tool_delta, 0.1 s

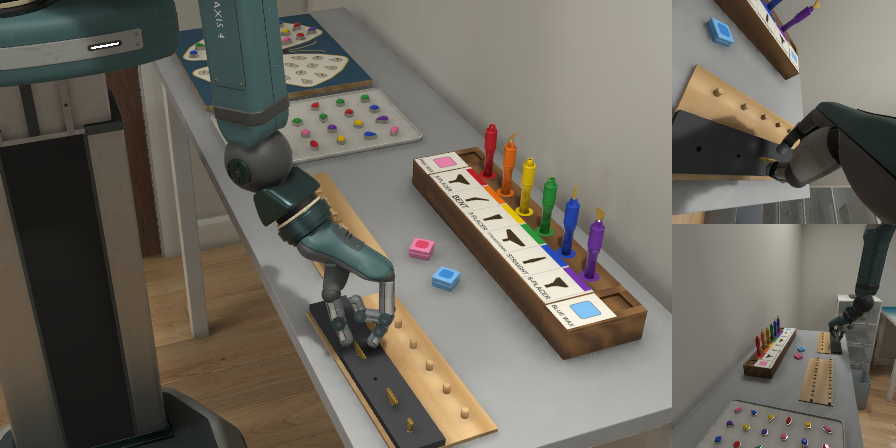R 24 702 836, -1 94 -33, 98 -5 -17, 7, tips 15 31 124, 15 62 125, 6 44 74. Base. Camera 747, 0 55 84, 100 1 0

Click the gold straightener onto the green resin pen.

R504500512500500500499t500500500i500500500m499500500 B500500500
